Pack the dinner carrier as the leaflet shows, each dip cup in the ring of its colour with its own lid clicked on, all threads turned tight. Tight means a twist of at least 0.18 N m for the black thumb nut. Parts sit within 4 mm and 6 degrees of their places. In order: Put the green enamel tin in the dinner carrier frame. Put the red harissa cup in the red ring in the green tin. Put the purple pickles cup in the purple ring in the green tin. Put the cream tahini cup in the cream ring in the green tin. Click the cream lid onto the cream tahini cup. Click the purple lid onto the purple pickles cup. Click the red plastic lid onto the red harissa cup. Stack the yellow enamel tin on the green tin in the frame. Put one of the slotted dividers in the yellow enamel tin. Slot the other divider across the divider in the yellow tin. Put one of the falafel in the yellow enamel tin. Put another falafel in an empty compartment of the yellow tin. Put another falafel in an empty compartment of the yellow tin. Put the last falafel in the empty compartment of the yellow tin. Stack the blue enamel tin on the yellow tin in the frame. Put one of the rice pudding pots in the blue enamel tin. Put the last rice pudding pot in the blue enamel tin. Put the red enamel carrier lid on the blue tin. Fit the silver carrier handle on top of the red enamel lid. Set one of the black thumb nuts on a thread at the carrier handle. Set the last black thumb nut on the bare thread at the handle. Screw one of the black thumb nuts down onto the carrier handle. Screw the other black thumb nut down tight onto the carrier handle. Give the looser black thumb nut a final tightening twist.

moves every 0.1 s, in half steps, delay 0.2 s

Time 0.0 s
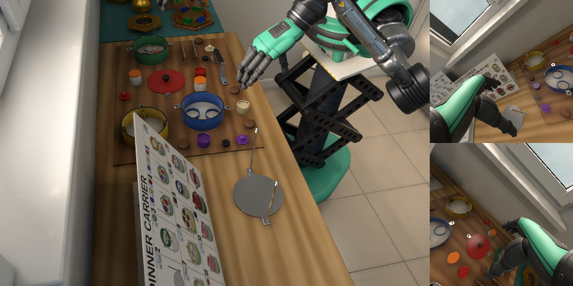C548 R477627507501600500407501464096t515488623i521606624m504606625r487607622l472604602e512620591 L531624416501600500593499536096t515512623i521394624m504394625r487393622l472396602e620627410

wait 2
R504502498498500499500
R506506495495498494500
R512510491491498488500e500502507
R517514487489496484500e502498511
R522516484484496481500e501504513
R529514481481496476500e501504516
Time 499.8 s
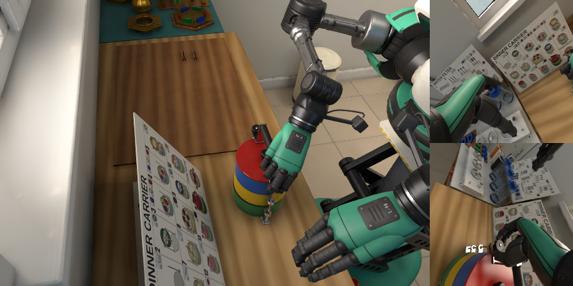C548 R540656362478597507465499406023t515527625i524564626m507565625r490540566l479539560e561613467 L549624308501600499598499518096t515512623i521394624m504394625r487393622l472396602e636625285

R500500500500538500500t501515496i499492497m499494497r500500499l500501499
R500498500500540500500t503527491i498486495m499488494r500500497l500500497
R497498500500540500500t504533487i497482493m499483492l501500497e507480468
R497498500502540501500t504528489i497484494m499484493r500500497l501500497
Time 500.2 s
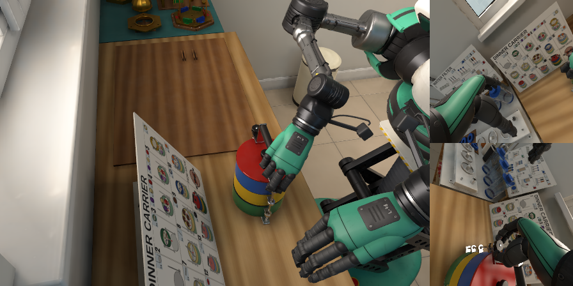C548 R540656362479597511451500413020t514528624i524562626m507564625r490540566l479539560e562611464 L549624308501600500598499518096t515512623i521394624m504394625r487393622l472396602e636625285

R497498500502540501500t504525491i497487495m499486494r500500497l501501497
R499498502501540498500t505527490i496486495m499485493
R499496502501540498500t506530488i496485495m499483493r500500497l500500498
R499496502500540500500t506531487i496484494m498483492r500500497l500500498
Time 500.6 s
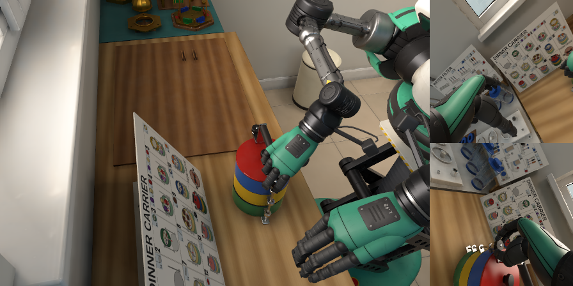C548 R540657362483597517429500429017t513530624i525561625m507564625r490540562l479539556e563608458 L549624308501600500598499518096t515512623i521394624m504394625r487393622l472396602e636625285

R499498502502540501500l500500498e511486461
R499498502502538501500i497483493m499483492r500501498l500501498
R500496503503530500500
R499496504501520498500
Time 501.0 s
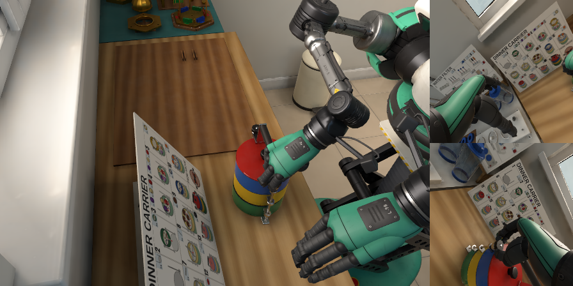C548 R540657361489597521413501451017t514530624i523561625m505563625r490540559l479540553e564606450 L549624308501600500598499518096t515512623i521394624m504394625r487393622l472396602e636625285

R500496503500514500500r499501499l500501499
R500498503500514500500
R502498504500514500500
R502498504501512498500r500501499
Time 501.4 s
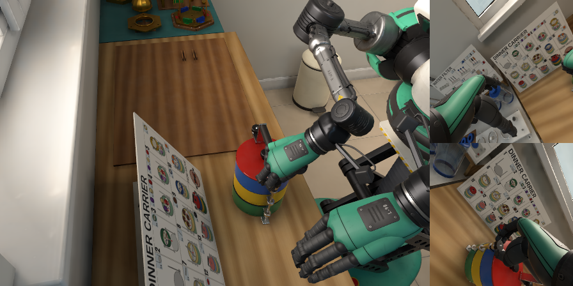C548 R539657361493597523406501465017t514530624i524561625m507563625r490541558l479541552e566606446 L549624308501600500598499518096t515512623i521394624m504394625r487393622l472396602e636626285

R502496504501508498500
hold
Rt507532487r500501499
hold
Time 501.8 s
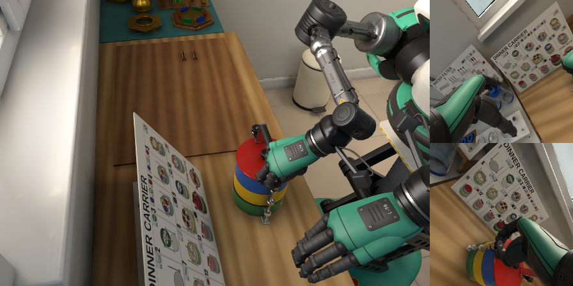C548 R540657361495597524404502474017t514530624i524561625m507563625r490542556l478542551e567606444 L549624308501600500598499518096t515512623i521394624m504394625r487393622l472396602e636626285

hold
R502498501500500500500
hold
hold
